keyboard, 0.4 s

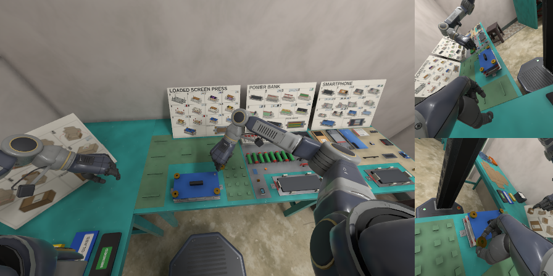R 65 556 311, 0 100 0, -68 0 -73, 12, tips 15 28 124, 15 65 125, 6 45 62, -10 43 56, -22 42 51. L -368 498 224, 0 100 0, -97 0 -25, 21, tips 15 -21 125, 15 -72 125, 6 -43 74, -10 -40 66, -21 -39 60. Base. Camera 667, 0 76 65, 100 0 0

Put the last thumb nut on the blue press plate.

R> a29 f15 s13 q7 x12 L> x1
